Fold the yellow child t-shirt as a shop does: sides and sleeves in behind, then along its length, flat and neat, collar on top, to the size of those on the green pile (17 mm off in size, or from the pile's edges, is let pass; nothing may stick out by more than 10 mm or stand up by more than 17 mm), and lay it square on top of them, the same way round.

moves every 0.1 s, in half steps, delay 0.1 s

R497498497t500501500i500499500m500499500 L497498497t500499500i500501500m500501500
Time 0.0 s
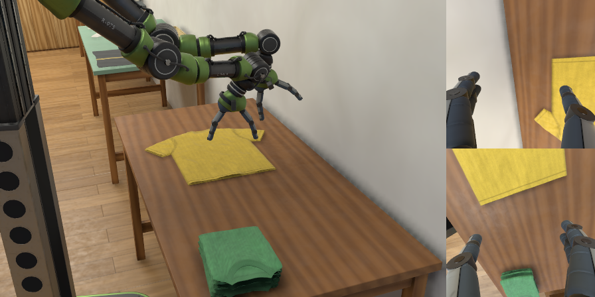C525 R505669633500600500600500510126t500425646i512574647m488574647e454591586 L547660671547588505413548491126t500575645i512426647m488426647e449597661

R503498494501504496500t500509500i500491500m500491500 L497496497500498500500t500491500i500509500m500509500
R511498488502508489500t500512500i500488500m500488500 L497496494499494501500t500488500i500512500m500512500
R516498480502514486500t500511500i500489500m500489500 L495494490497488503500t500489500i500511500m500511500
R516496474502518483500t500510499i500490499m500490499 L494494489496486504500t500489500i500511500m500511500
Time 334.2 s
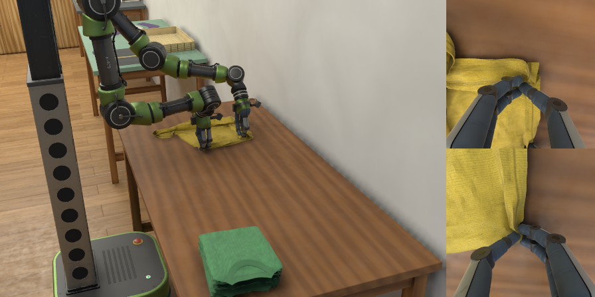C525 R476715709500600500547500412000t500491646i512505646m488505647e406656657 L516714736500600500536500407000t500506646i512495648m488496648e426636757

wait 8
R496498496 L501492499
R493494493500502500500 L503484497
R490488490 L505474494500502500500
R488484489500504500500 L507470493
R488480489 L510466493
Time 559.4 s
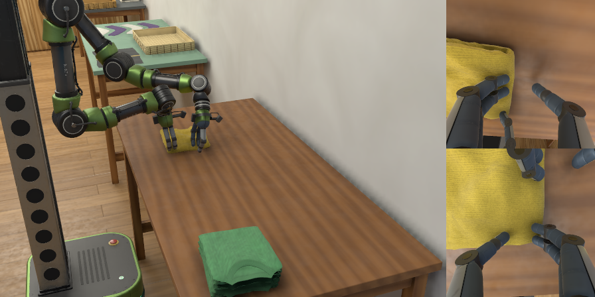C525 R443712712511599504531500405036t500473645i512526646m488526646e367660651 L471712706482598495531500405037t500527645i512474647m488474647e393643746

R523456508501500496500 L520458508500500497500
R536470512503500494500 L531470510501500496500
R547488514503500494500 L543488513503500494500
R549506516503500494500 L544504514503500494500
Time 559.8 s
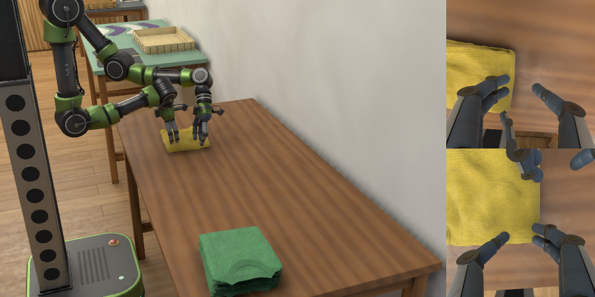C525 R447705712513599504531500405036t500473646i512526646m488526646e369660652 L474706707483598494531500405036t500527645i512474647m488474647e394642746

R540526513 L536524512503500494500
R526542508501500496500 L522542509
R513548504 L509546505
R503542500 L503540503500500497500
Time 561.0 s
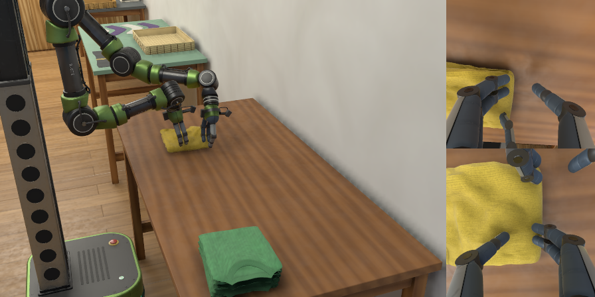C525 R454708715516599505531500405036t500473645i512526646m488526646e374661655 L481708709488599496531500405036t500527645i512474647m488474647e399638746

R475474529499500504500 L482474546503500497500
R476478535499500504500 L482478554
R473478540499500507500 L479480563501500496500
R467478546499500507500 L475480570501500496500
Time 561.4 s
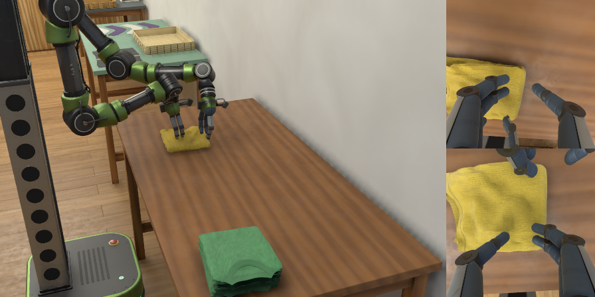C525 R450702719513599505531500405036t500473645i512526646m488526646e375661656 L479702717490599497531501405037t500527645i512474647m488474647e393643751

R465480552499500507500 L471482577501500496500
R464484559496500507500 L470484584501500496500
R464490565496500507500 L469488589500500494500
R464494570495500506500 L469494591498500493500
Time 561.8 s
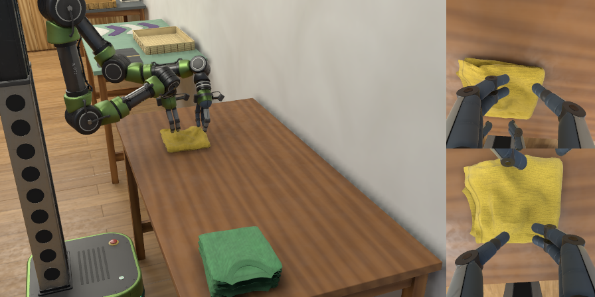C525 R444699728509600503531500405036t500473645i512526646m488526646e378660658 L475699729493600498531500405037t500527645i512474647m488474647e386648756

R465498572495500506500 L469500594498500493500
R465502572493500504500 L469504591498500493500
R468506569493500504500 L470506587498500493500
R471508563493500504500 L471506580497500494500
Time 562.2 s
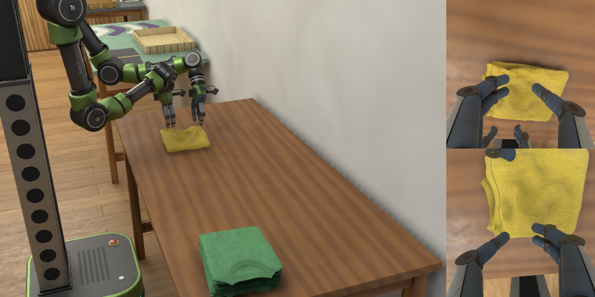C525 R439699739506600499531497405036t500473645i512526646m488526646e382660663 L470699745497600497531498405037t500527645i512474647m488474647e379652761

R475508556 L475508570
R479506549497500503500 L479506560498500496500
R485504533 L486504539
R492502517499500501500 L492502520
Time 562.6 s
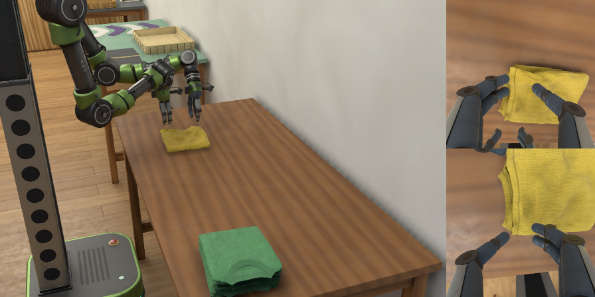C525 R435701748504600496531495405036t500473645i512526646m488526646e384659667 L467701755499600495531496405037t500527645i512474647m488474647e376653764

L497500506500500500500
hold
hold
R497504500500502500500t500495500i500504500m500504500 L499504499500502500500t500501500m500499500
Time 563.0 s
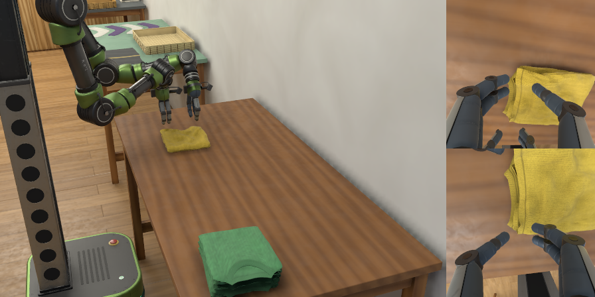C525 R434701750503600495531495405036t500473645i512526646m488526646e385659669 L466701758500600495531495405037t500527645i512474647m488474647e375653765

R496508502499502499500 L497510500
R493516504 L496516499497504500500
R493518504497504497500 L497518497497506500500
R492522506496504499500 L497520497497506500500
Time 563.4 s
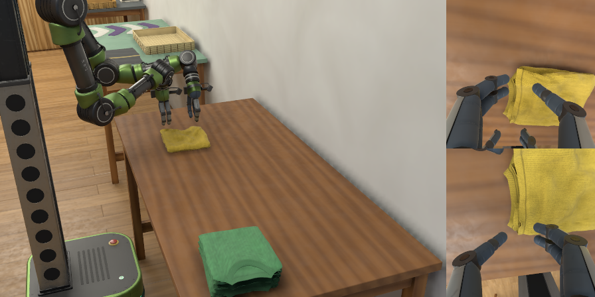C525 R434702750504600495530494405044t500469645i512530646m488530647e385659669 L466702758500600494530495405038t500528645i512474647m488474647e375653765

R493524504496506499500 L499522499499506501500
R495526506496506499500 L499526499499508501500
R496526504496506499500 L499526499497508500500
R497526503 L499526499
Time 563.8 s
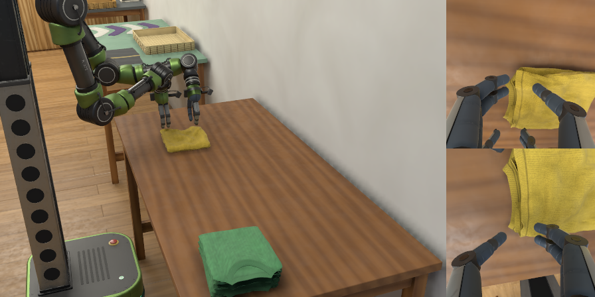C525 R433707751504600492527491404045t500468645i512530646m488530647e385659670 L466707757499600493526494404038t500528645i512474647m488473647e376653765

R497526500 L499526499
R499524499 L499524499
R499522499 L497522500
R499520499 L499520499
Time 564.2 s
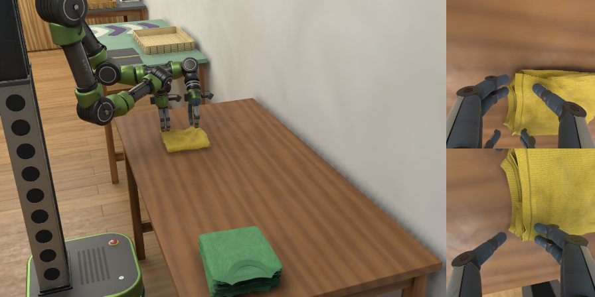C525 R433711752504599491526490404045t500468645i512530646m488530647e385659670 L466711757499600492524492403038t500528645i512474647m488473647e377653765

R499518499 L499518499
R499516499 L499516499
R499514499 L497512500
L497510500
